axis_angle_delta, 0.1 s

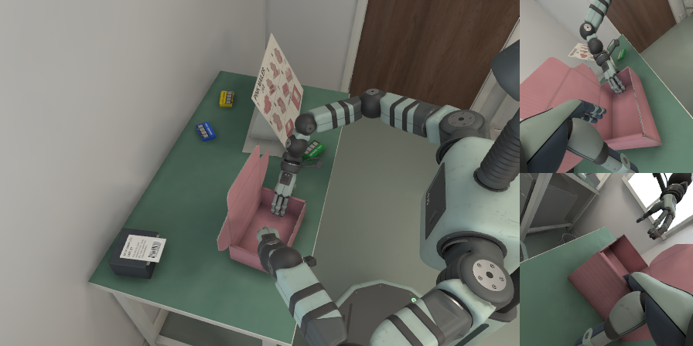R 499 -124 806, 0 8 -100, 11 99 8, 81, tips 13 -10 103, 18 89 104, 3 90 106, -11 91 102. L 481 127 928, 2 -6 -100, -42 90 -6, 81, tips 13 11 103, 17 -89 104, 3 -90 105, -10 -90 103. Base. Camera 369 614 1830, 19 -62 -76, -96 -28 0

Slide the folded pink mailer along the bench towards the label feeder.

right position: 0.0 0.0 3.3; rotation: -0.42 0.91 0.02 0.1; gripper: 8.0; thumb: 0.0 0.0 0.1; index: 0.0 0.0 0.0; middle: 0.0 0.0 0.0; ring: 0.0 0.0 0.0
left position: 0.0 0.0 0.0; gripper: 8.0; thumb: 0.0 0.1 0.0; index: 0.0 0.0 0.0; middle: 0.0 0.0 0.0; ring: 0.0 0.0 0.0
base: 0.0 0.0 0.0
